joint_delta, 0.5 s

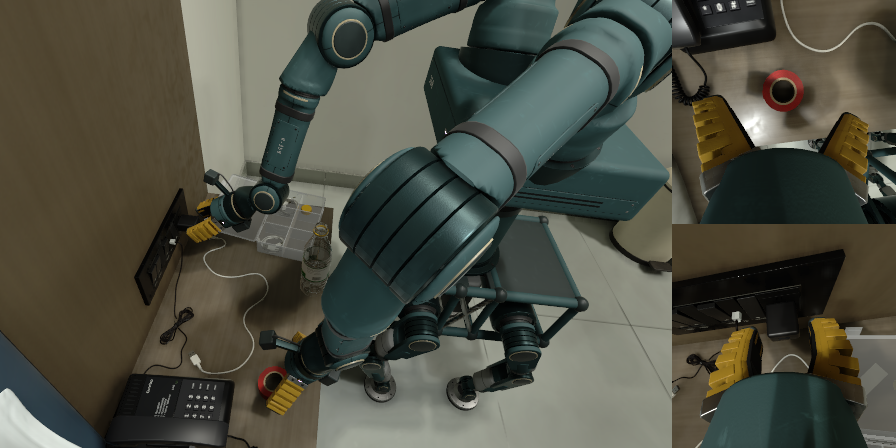R joints -16 110 -12 61 -149 44 -17, 643 35 123, 82 0 -57, 0 -100 0, 51. L joints 48 83 -3 96 154 28 -40, 401 341 75, 41 -10 -91, -24 -97 0, 87. Torso joints 53. Camera 384 651 788, -6 -71 -71, -99 -4 12

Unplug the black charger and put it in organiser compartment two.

R510524494442511470482499 L500500500500500500500499
